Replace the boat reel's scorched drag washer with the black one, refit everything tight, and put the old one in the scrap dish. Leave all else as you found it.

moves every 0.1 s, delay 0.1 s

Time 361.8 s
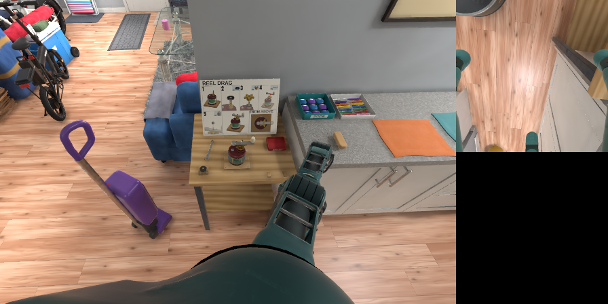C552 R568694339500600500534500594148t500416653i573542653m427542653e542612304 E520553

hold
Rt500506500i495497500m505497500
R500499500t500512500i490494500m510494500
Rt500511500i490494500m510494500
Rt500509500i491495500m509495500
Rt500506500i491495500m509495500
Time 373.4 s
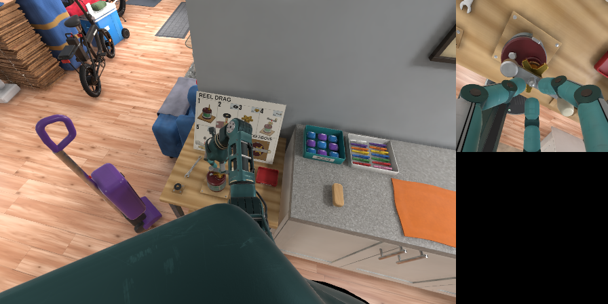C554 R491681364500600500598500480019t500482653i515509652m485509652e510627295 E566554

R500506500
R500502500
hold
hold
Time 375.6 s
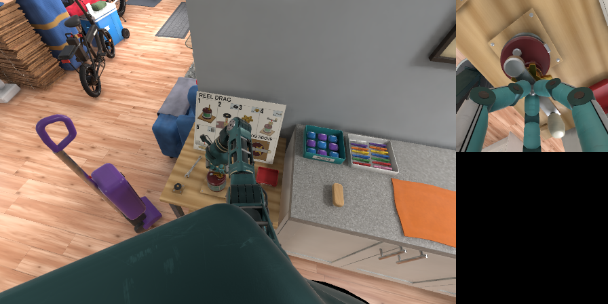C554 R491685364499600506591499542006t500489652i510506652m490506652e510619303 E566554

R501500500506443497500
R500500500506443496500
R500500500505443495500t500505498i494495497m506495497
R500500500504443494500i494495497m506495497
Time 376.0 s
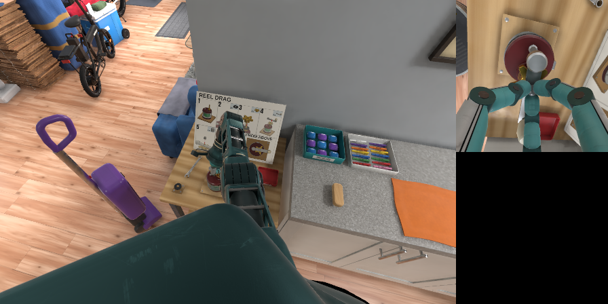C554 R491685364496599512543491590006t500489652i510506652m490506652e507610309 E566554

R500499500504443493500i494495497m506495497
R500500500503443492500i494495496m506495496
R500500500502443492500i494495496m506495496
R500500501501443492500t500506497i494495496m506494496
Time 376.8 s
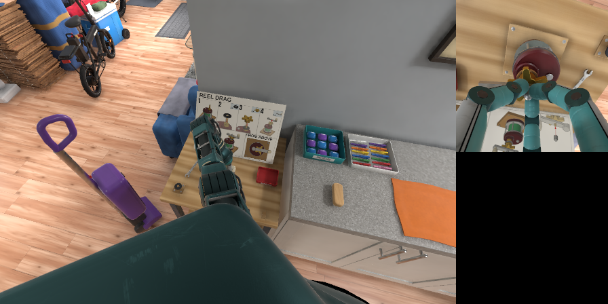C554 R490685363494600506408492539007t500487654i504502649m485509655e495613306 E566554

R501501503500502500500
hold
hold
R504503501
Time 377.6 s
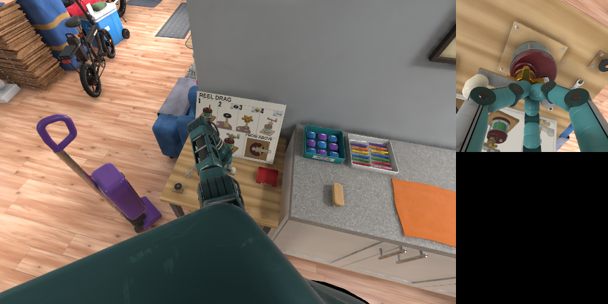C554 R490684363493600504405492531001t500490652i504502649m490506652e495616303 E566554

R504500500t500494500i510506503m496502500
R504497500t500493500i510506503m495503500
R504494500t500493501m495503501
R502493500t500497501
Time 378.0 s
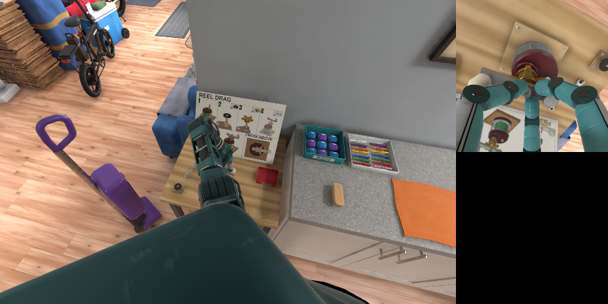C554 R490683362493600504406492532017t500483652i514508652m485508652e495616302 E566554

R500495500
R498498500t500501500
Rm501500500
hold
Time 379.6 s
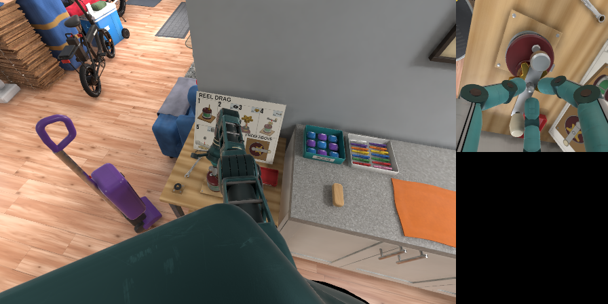C554 R491683364496600509554494584018t500483652i515509652m485509652e507609310 E566554

R501502500492561504500
R500501500492562503500
R500501500493561501500
R499501500494554501500
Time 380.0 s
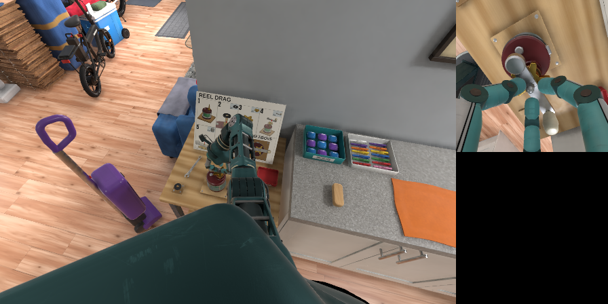C554 R491684364497600502597503524018t500483652i515509652m485509652e511618303 E566554

R499501500497544501500
R500502499499527501500
R500503499500512500500
hold
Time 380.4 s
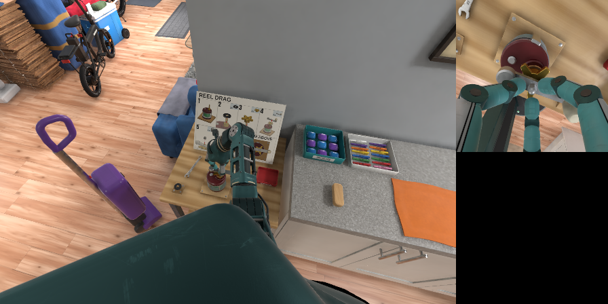C554 R491684364496600499595503470018t500483652i515509652m485509652e511628294 E566554

hold
hold
hold
R500500499t500504500i497498500m503498500
R500501499t500505500i496498500m504498500
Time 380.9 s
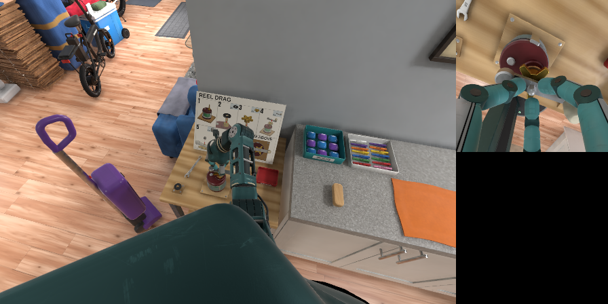C554 R491685364496600499595503470017t500483652i515508652m485509652e511628294 E566554

Rt500505500m504498500
R500500500500498500500t500505500i496498500m504498500
R500500500501487500500t500503500i496498500m504498500
R500500500502473500500t500499500i496498500m504498500
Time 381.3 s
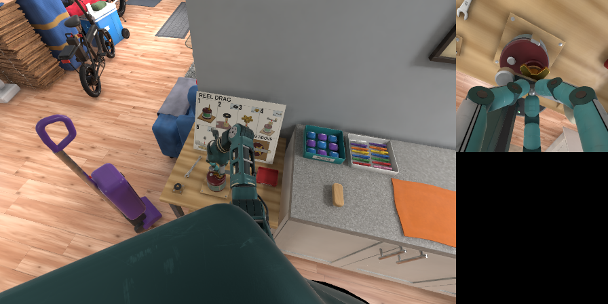C554 R491685364496600499597503477008t500488653i511506653m489506653e511627294 E566554

R501500500504458500500t500503499i498499499m502499499
R500500500506449500500t500507497i494497496m506496496
R500500499507445500500i493496495m507496495
R500500499508443499500i494496496
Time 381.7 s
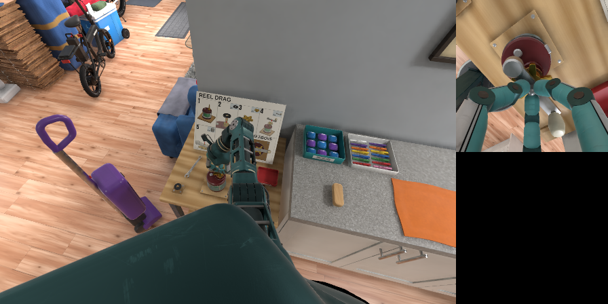C554 R491685364495600505591502542006t500489653i510506652m490506652e511618303 E566554

R500500499508443498500t500506497
R500500499508444497500m506496497
R500500500508444495500
R500500500507444494500
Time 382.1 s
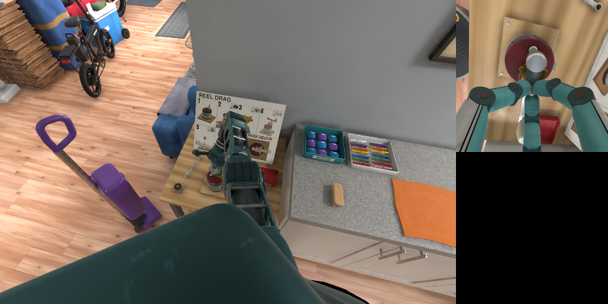C554 R491685364492599512533491594006t500489653i510506652m490506652e506607311 E566554

R500499500506444494500
R500500500505444493500
R500500501504444493500
R500500501503443493500
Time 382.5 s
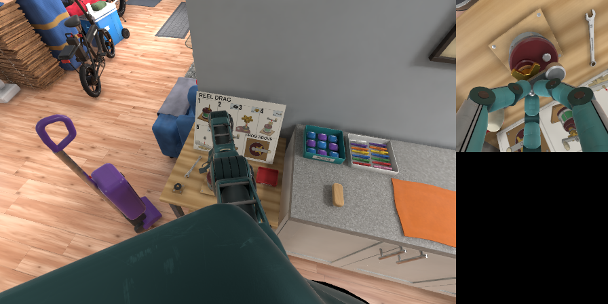C554 R491685364491599512456485588006t500489652i510506652m490506652e500608310 E566554

R499500501502444494500
R499500501502444494500
R499500501501443495500
R499500501500443496500
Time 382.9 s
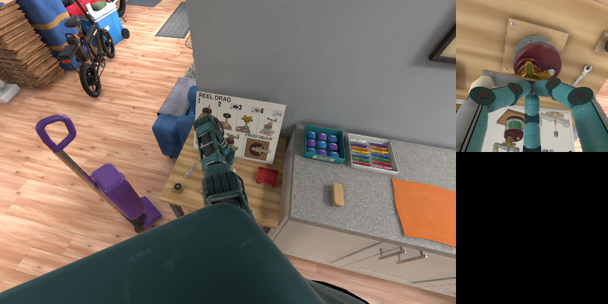C554 R491685364490599506405489530006t500489653i510506652m490506652e496617302 E566554

R499500501500443498500
R500501501500443499500
R500501500502443500500
R500500500504443500500
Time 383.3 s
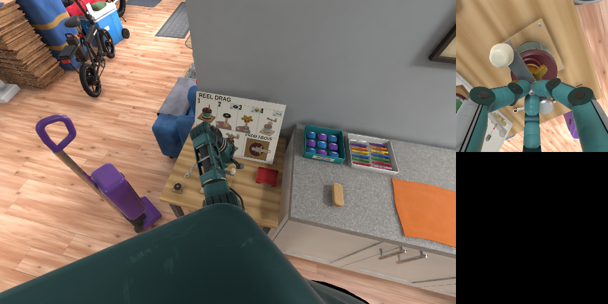C554 R491685364490600498413491452006t500489653i510506652m490505652e498627293 E566554

R500500499506443501500
R500501499506445502500
R500501500505452502500
R500500500504463501500
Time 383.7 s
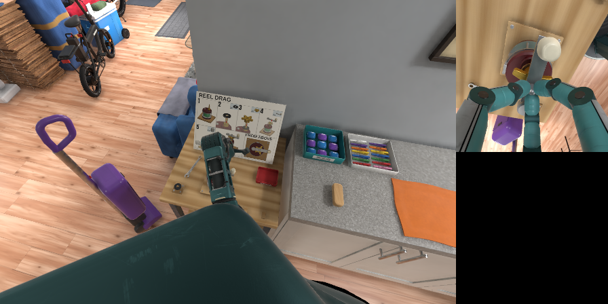C554 R491685364490599498463495407006t500489653i510506652m490505652e502633285 E566554

R500500500503479500500
R500501500501492500500
hold
hold
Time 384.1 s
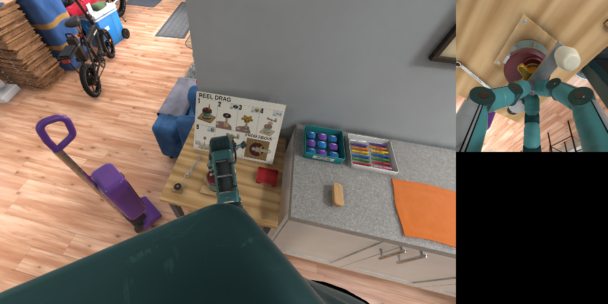C554 R491685364490600498489497401006t500489653i510506652m490506652e505635283 E566554

R500500500500503500500t500505498i496497498m504497498
R500500500499505500500t500502499i499499499m501499499
R500500500499508500500t500499500i501500500m499500500
R500499500499511500500t500498500i501501500m499501500
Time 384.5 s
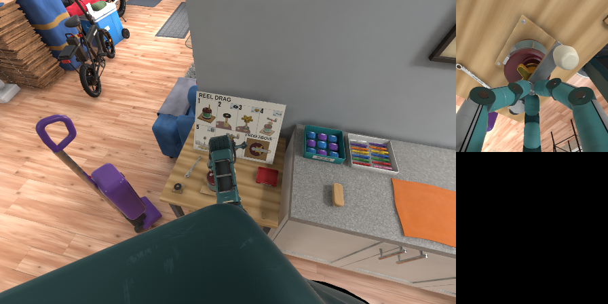C554 R491685364490599498483496402007t500488653i511506652m490506652e505635283 E566554

R500499499498522500500t500498500i502501500m498501500
R500499499496533500500t500497500i502501500m498501500
R500500500495546499500t500496500i503502500m497502500
R500499500494554499500t500496499m497502500
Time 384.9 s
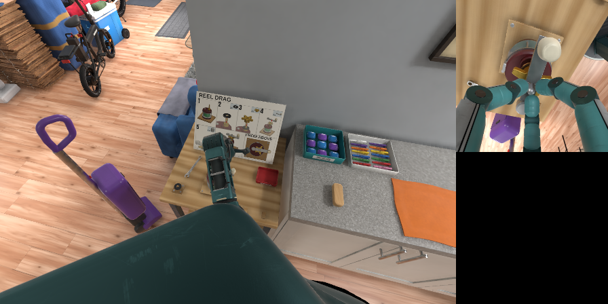C554 R491684364489599498450493413012t500485653i512507652m488507653e503634285 E566554

R499499501495558499500
R499499501496559499500t500499500
R500500500497559500500
R501499499499559502500
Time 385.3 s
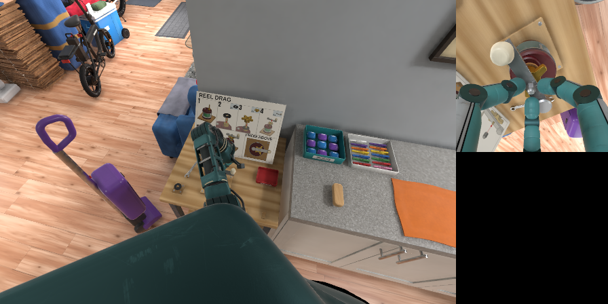C554 R491684364489599501403490477018t500482652i514508652m485508652e497625294 E566554

R501499499499560504500
R501500499499559504500i501500500
R501500500497559505500
R501500500497558506500
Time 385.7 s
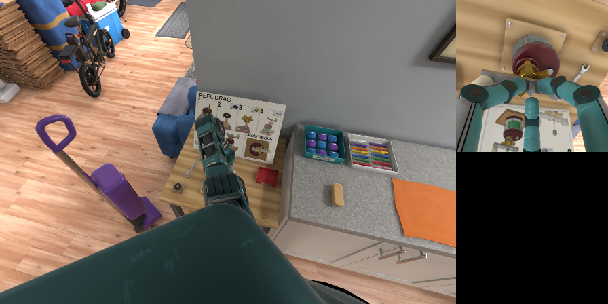C554 R491684364488599510426485565018t500482653i515509652m485509653e498612306 E566554

R501499500496558507500
R501500499494558507500
R500498501493558508500
R500499501492558507500
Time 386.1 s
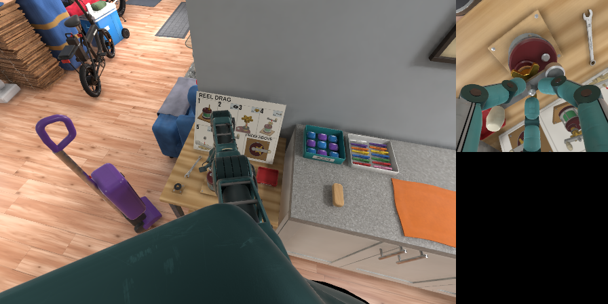C554 R491684364489599512498488599018t500482653i515509652m485509653e504605312 E566554

R501500501491559507500
R501500501490558506500
R501500501489558505500
R500500501489558504500
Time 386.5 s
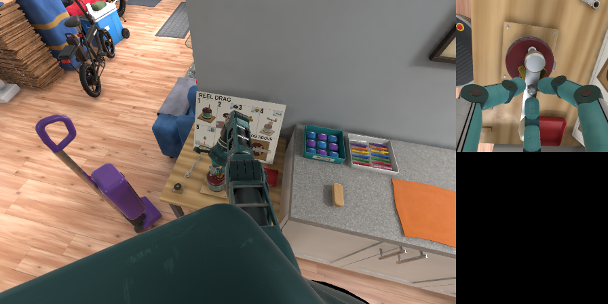C554 R491684364490599507572503569018t500482653i515509652m485509653e511611308 E566554

R500501500488559502500
R500501500488558501500
R500501500490558500500
R500501500493557500500
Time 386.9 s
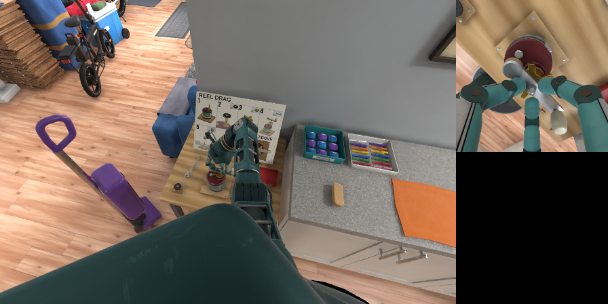C554 R491684364491600499599509503018t500482653i515509652m485509653e513620301 E566554

R499501499495549500500
R499500499497538500500
R500500499498522499500
hold
